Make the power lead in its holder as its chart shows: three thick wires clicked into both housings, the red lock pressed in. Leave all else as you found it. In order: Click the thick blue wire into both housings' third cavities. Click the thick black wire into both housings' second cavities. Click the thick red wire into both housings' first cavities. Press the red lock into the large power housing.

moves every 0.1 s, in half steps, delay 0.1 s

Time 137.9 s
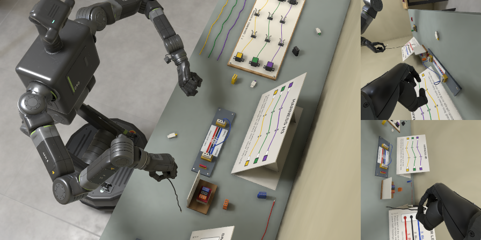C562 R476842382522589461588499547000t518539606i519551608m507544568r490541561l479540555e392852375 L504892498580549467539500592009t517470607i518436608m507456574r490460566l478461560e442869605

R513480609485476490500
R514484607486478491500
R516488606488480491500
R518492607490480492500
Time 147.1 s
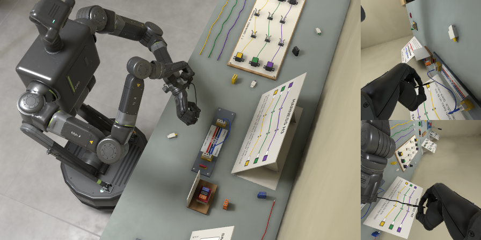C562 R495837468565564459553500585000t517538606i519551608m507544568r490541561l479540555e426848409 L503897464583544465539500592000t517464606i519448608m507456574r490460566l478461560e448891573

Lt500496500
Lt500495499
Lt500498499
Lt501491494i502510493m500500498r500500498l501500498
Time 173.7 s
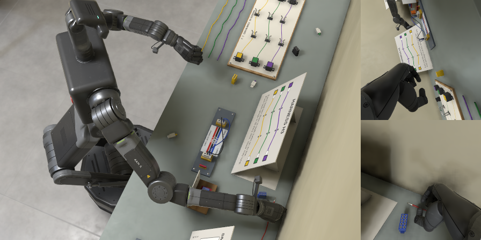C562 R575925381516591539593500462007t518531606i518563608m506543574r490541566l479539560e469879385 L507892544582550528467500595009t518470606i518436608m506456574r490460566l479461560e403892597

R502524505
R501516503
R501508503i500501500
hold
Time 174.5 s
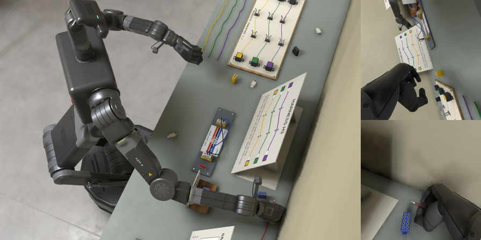C562 R576931382516590539593499463006t518531606i518562607m506543574r490541566l479539560e470880388 L507892544582550528468500595009t518470606i518436608m506456574r490460566l479461560e403892597

Rt499505501i500496501
hold
Ri500495500
Ri501494500
R497502501t500501500
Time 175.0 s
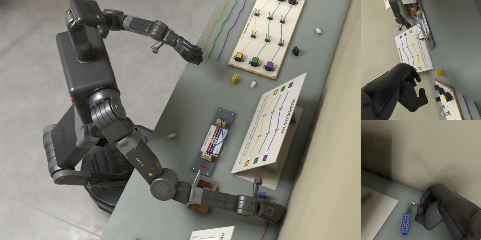C562 R577931382516590539593499464000t518536607i518558608m506543574r490541566l479539560e470880388 L507892544582550528467500595009t518470606i518436608m506456574r490460566l479461560e403892597

Rt500501500i501495500
Rt499502500i500496499
Rt499503500
Rt499504500
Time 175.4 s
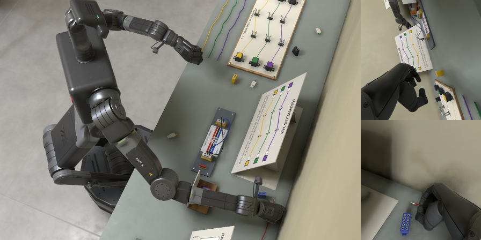C562 R577931382516591539593499464000t518537606i519553608m506543574r490541566l479539560e470880388 L507892544582550528467500595009t518470606i518436608m506456574r490460566l479461560e403892597

Rt500506497i501494496m500500499r500500499l500500499
Rt501512492i503487491m500500497r500500497l500500497
Rt502518488i504482487l501500497
Rm500500497r500500497
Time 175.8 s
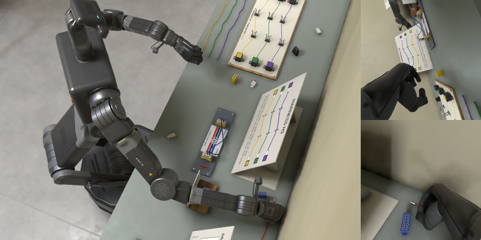C562 R577931382516591539593500464000t518538606i519553608m506543573r490541565l478539559e470880388 L507892544582550528467500595009t518470606i518436608m506456574r490460566l479461560e403892597

Rm500500497r500500497l501501498
Rm500500497l501500498
Ri504482487m500500497r500500497l500500498
Rm500500497r500500497l500500498
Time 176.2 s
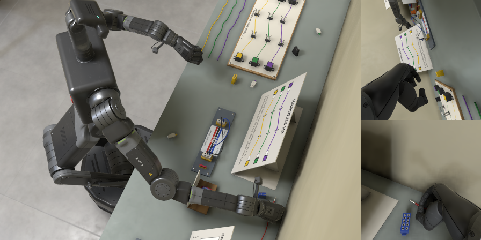C562 R577931382516591539593499464000t518538606i519552608m506544569r490540561l479540555e470880388 L507892544582550528467500595009t518470606i518436608m506456574r490460566l479461560e403892597

hold
Rm500500497r499501497l500501498
R497482501
R494454504t502519488m500500497l500501498
R492424504t502517489i504484488m500501498r500501499
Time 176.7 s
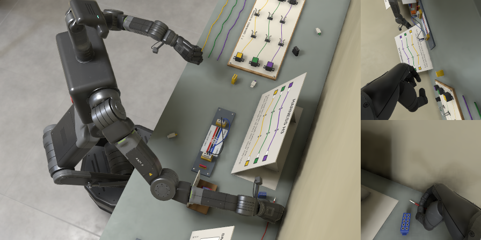C562 R577930382516591539593500464000t518538607i519552608m506544565r490541557l479541552e470880387 L507892544582550528467500595009t518470606i518436608m506456574r490460566l479461560e403892597

R489406500t501513492i503487491m500501498r500501499
R487394495r500502499l500501499
R486388493t501515491i503486490m500501499
R484386492t502517489i504484488
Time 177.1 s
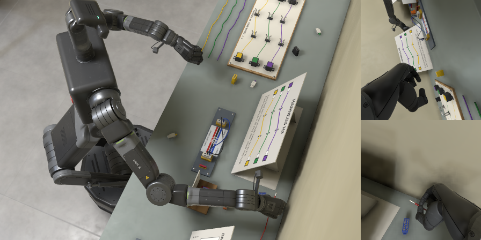C562 R575912382516591539593500463000t518538607i519552609m506545563r490542556l478541551e467875381 L507892544582550528468500595009t518470606i518436608m506456574r490460566l479461560e403892597

R484386492t502518488i504483487
R485384490497496501500t502519487i504482486
R483384489493492502500
R482384491489488502500t502517489i504483488
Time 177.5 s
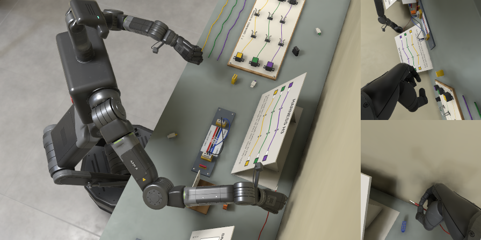C562 R572889380515591539593500464000t518538607i519552609m506545562r490543556l478542551e466867375 L507892544582550528467500595009t518470606i518436608m506456574r490460566l479461560e403892597

R482386491483482505500t502513492i503487491
R483384489481478506500t501510494i502490493
R483386489479476505500t501510495
R481388493477474504500
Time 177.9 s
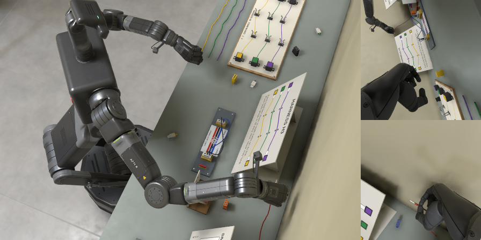C562 R568865377509595530597499476000t518538607i519552609m506545562r490543556l478542551e471855373 L507892544582550528467500595009t518470606i518436608m506456574r490460566l479461560e403892597

R477388498478474502500
R472396507476472502500
R465412519475470499500
R459434536475470497500
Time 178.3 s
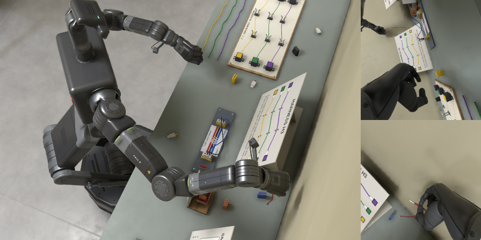C562 R563843376502599515600499495000t518538607i519552609m506545562r490543556l478542551e478843376 L507892544582550528467500595009t518470606i518436608m506456574r490460566l479461560e403892597

R453452547476470495500
R448468555477468494500t501511494
R446476559477468494500t501512493i502488492
R445478563477468492500t502514491i503486490
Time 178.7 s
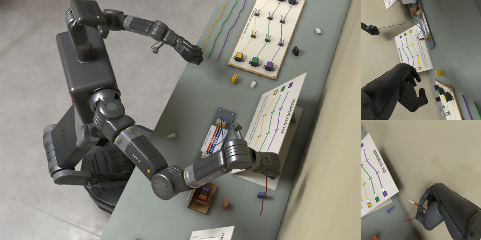C562 R554833384504600497598497517000t518538607i519552609m506545562r490543556l478542551e477841375 L507892544582550528467500595009t518470606i518436608m506456574r490460566l479461560e403892597

R445480563479470492500t502516490i503485489
R445480563479470492500t502518489i504483487e477492481
R447482563477468492500t502519487i504482486e477482481
R448482566479468492500e487486489
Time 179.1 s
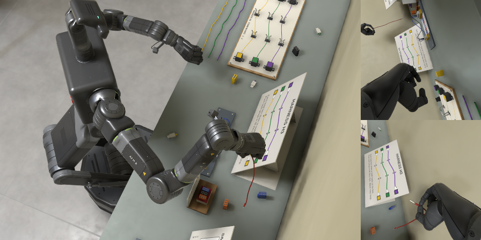C562 R544829396512598482592496539000t518538607i519552609m506545562r490543556l478542551e473841371 L507892544582550528467500595009t518470606i518436608m506456574r490460566l479461560e403892597

R452484572479468492500e502492501
R459488581482468491500e509492505
R466490592483468489500e519492513
R474494599485468488500
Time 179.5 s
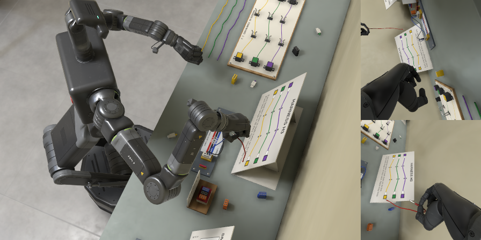C562 R535826408522593472582498558000t518538607i519552609m506545562r490543556l478542551e472838370 L507892544582550528467500595009t518470606i518436608m506456574r490460566l479461560e403892597

R481498608488466485500t502518489i504483487e540500536
R488502613488466485500t502516490i504485488e538494535
R492504614490468486500t501511493i502489492r500501499
R494504613490468486500t501509494i502490493
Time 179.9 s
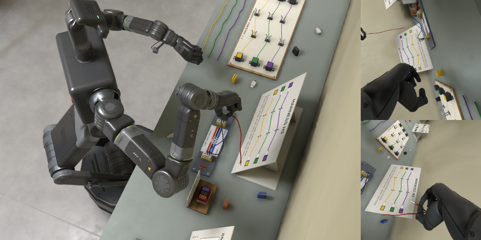C562 R531825429538587469566498575000t518538607i519552609m506545562r490543556l478542551e479837377 L507891544582550528467500595009t518470606i518436608m506456574r490460566l479461560e403892597

R496506616491468484500
R494504613493468485500
R492506614492468486500r500500501
R489508611492468486500
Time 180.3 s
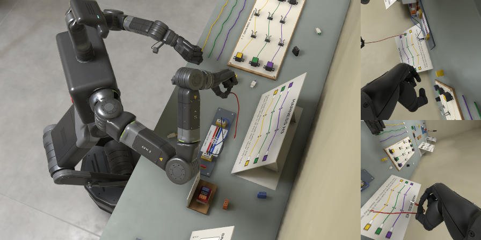C562 R531826455556579474544498590000t518538607i520551609m506545562r490544555l478542550e490838389 L507892544582550528467500595009t518470606i518436608m506456574r490460566l479461560e403892597

R487510610495468485500
R483514609497468486500
R479518608498468489500
R478520607499468491500
